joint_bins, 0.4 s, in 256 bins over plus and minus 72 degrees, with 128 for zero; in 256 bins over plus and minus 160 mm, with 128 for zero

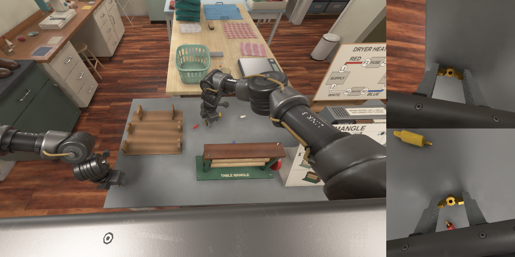R joints 76 0 -111 44 -65 4 25, 612 -109 14, 1 0 -100, -93 -38 0, 41. L joints 74 50 -123 128 -57 -34 -26, 301 323 15, 0 0 -100, -11 -99 0, 40. Torso joints 877. Base. Camera 121 -3 694, 56 -3 -83, -5 -100 0

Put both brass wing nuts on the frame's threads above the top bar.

129 129 129 130 127 127 129 70 129 128 128 129 127 128 129 3 128 128 128 128
